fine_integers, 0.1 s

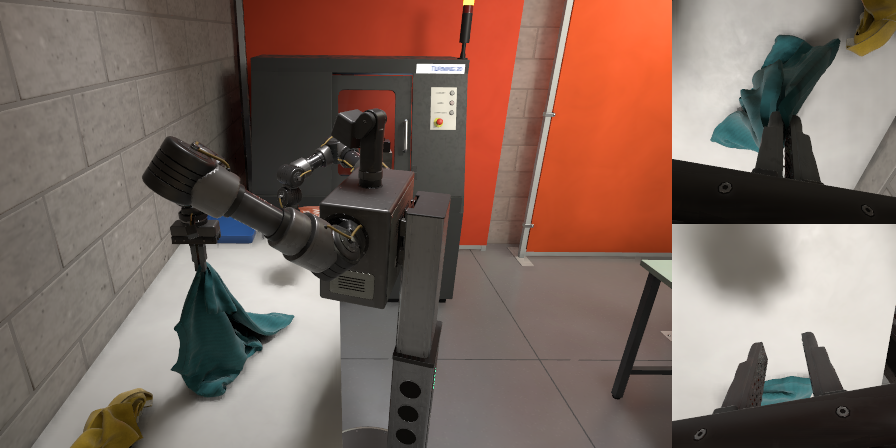R 437 -321 162, -5 17 -98, -95 -32 0, 34. L 427 261 380, -2 0 -100, 95 31 -2, 4. Base. Camera -222 1132 934, 28 -88 -39, -95 -31 1
43696,-32087,16235,-24610,17681,2137,3384,42662,26081,38019,-18411,-25305,229,423,0,0,0

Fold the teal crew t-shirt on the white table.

43728,-31408,16915,-24497,17650,2372,3384,41562,26833,40208,-18337,-25436,137,551,-1,0,2
